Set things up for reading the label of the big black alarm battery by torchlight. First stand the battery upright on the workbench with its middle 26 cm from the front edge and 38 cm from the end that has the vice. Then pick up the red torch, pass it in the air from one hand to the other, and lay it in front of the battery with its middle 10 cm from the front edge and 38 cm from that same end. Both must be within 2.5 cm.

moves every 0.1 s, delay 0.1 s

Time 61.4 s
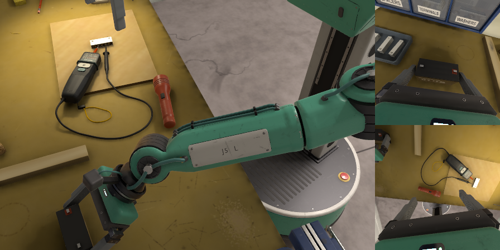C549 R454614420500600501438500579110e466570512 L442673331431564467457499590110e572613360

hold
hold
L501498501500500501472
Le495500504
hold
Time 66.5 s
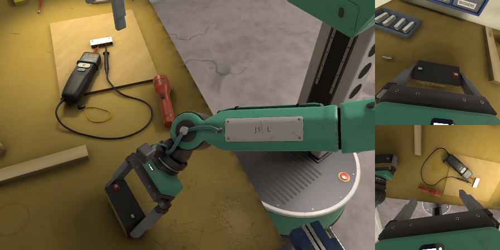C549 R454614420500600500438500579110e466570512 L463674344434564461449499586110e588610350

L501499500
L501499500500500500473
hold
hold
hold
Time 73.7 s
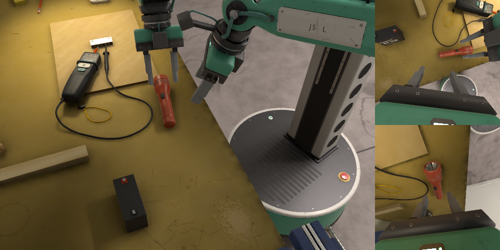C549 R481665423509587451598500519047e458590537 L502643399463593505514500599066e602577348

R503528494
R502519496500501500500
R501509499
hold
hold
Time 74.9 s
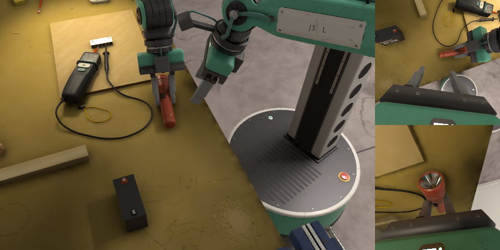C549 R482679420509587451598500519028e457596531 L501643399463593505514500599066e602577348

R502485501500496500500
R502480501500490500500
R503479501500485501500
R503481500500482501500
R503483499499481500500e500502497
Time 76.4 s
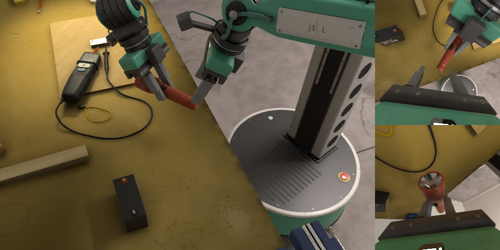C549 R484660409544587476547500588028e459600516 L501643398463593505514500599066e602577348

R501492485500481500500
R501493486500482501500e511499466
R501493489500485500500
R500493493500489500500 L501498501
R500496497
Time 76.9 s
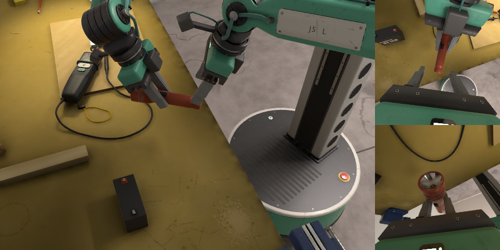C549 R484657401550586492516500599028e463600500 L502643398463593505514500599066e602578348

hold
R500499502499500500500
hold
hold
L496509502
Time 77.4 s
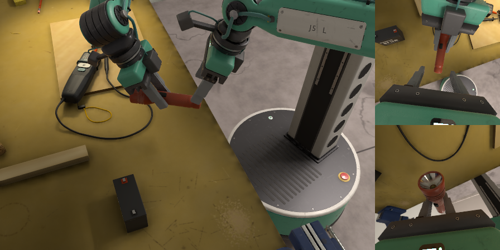C549 R484657401550586493514501599028e464601498 L501643398463593505514500599066e602577348

L491518504
L488525505500499500500
L487527504
L490522504
L494514503e488507504
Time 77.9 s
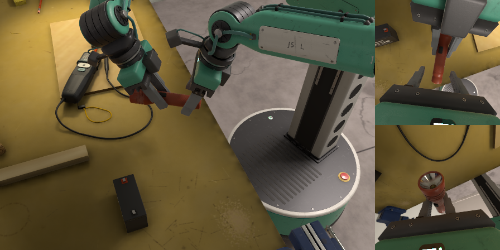C549 R484657401550586493514501599028e464601498 L496655400463593505513500599066e596583349

L497506502
L500501502
R501498501
L501499501500500500460
L501499500500500500460
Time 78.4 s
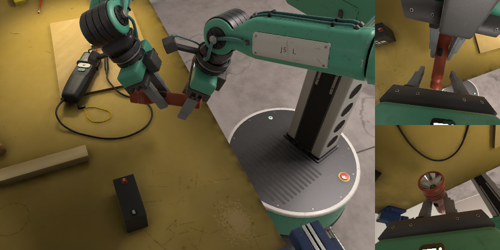C549 R484657401550586493514501599028e464600498 L494657401463593505513500599066e593584350

L501499500500500500460
L501499501500500500470
hold
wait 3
R501499501500500500538
hold
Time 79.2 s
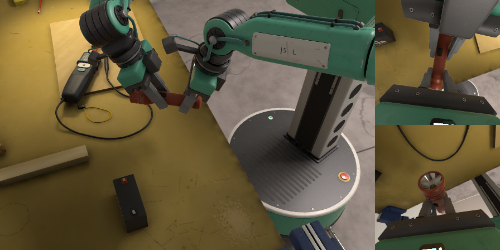C549 R484657401550586492514501599028e464601498 L494657401463593505513500599028e593584350

hold
hold
hold
hold
R497492502
R490479503
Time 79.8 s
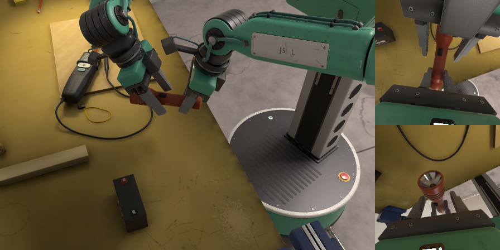C549 R484657401550586492514501599066e464601498 L494658401463593505513500599028e593584350

R482468505 L505499494500498501500
R477463507 L511502482500494501500
R472465512 L518505469500490501500
R469471518 L523507460500487500500e529503488
R468478522 L525508455500486500500e532503488
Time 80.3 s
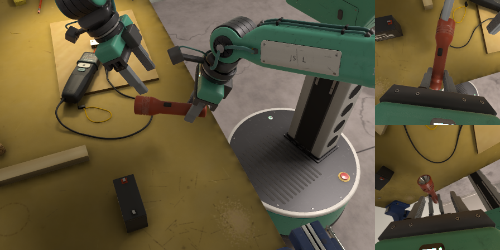C549 R473641404550586492514501599066e464594500 L498659393463593502505500600028e599586347

R471484522 L526509454500487501500e534507488
R481490516 L525514457500487501500e530510490
R493496508 L523522461500485500500
L516525471499485500500
L508524485499488500500
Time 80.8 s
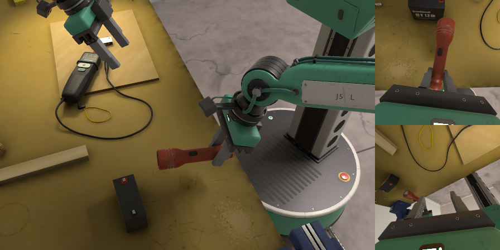C549 R461634412550586492514501599066e462591505 L510666371463593494481499598028e616589341

L503516496499492501500
R500499502
R501499502500500501500 L501499502
hold
R501499501
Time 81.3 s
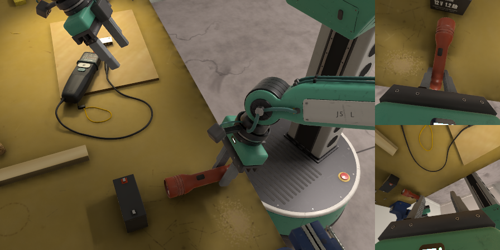C549 R460634412549587493514501599066e462591505 L513675365465593487466500594028e616593341

L500501501
L499507501
L499509500
L500505500
L501501501500501501532
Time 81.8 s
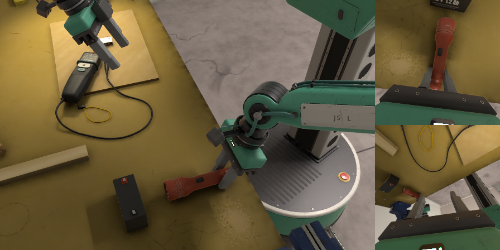C549 R460634412549587493514501599066e462591505 L513679364465593487466500594028e615595341

L501499502
hold
hold
hold
hold
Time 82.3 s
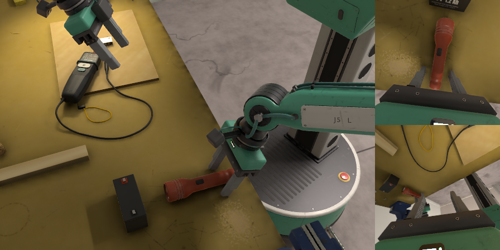C549 R460634412549587493514501599066e462591505 L513679365464593488467500594060e616595340

L501481501e501490501
L501463501e504480502
L500451501e504478503
L500449502e505479503
L500453501e505481503
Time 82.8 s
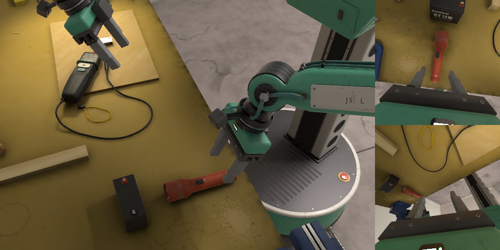C549 R461634412549587493514501599066e462591505 L513663364464593488467500594060e618588341

L501461501e503485503
L501477501
hold
hold
hold
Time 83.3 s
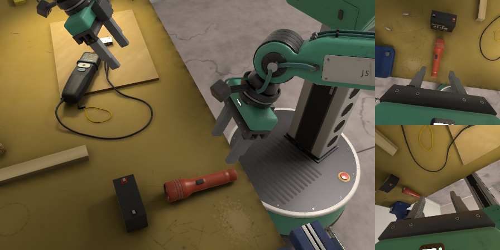C549 R460634412549587493514501599066e462591505 L513650365464593488467500594060e621581342

hold
hold
L500499501
hold
hold
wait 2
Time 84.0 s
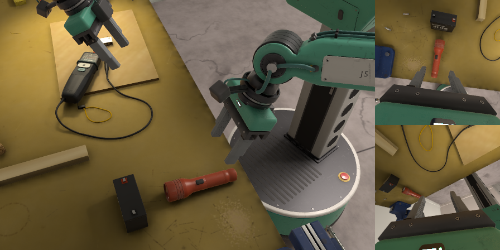C549 R460634412549587493514501599066e462591505 L513650364464593488467500594060e621582342

hold
hold
hold
hold
hold
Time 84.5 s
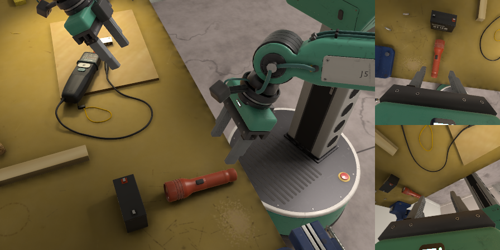C549 R460634412549587493514501599066e462591505 L513650364464593488467500594060e621582342

done
